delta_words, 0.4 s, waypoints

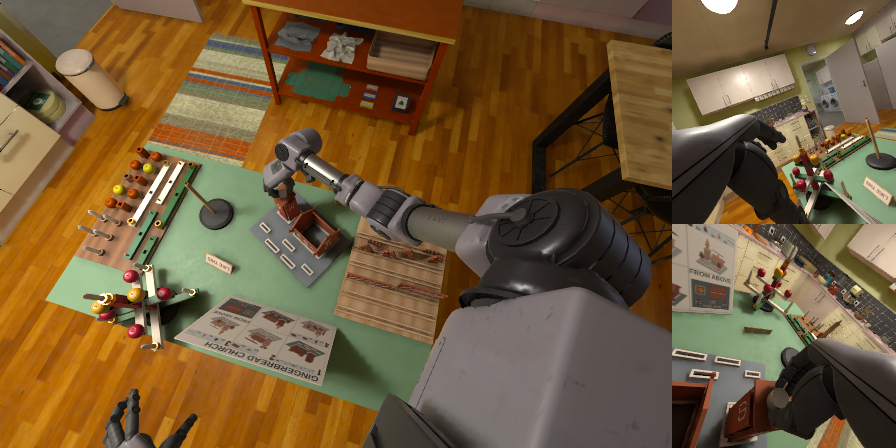R -178 815 427, 0 100 0, -96 0 -29, 22, tips 15 26 124, 22 63 125, 5 62 125, -12 43 56, -28 40 51. L -324 607 -137, -28 82 50, 79 49 -37, 96, tips 15 12 123, 26 -105 124, 5 -106 125, -16 -106 122, -40 -102 103. Base. Head -59 69. Camera 1001, 0 93 36, 100 0 0

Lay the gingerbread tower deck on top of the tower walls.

R left 1 down 2 tipnear 1 tipleft 1 close 15t501509498i500495499m500496498r500500500l500499501 L right 0 B500500500 E500500
